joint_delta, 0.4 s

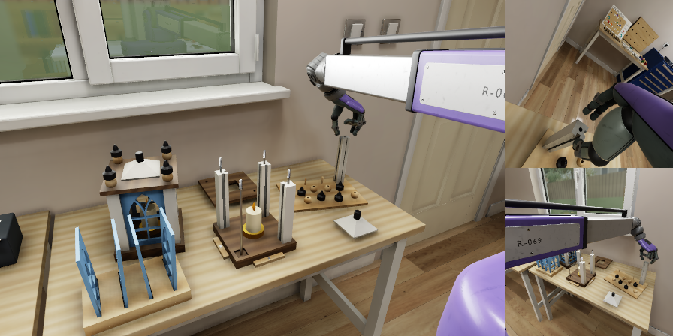R joints 9 83 307 -37 -86 96, 816 -235 195, 0 0 -100, -20 -98 0, 41, tips 15 20 122, 24 75 123, 6 75 123, -9 31 78, -18 32 70. Torso joints 708. Base. Camera 20 427 550, 82 -35 -44, -38 -92 1

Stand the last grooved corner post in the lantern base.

R498500500499500501501t500500500i500500500m500500500r500500500l500500500 B500500500
